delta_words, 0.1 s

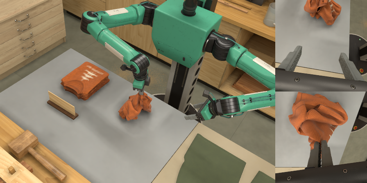R 105 1101 1071, 13 99 10, 28 -13 95, 3. L 342 1075 932, -59 71 40, 57 1 82, 80. Base. Camera 1304, 6 72 70, 100 -8 0

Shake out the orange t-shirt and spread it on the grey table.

R left 5 up 44 away 4 tipnear 2 cw 2 tipright 2 close 3 L right 0 B500500500
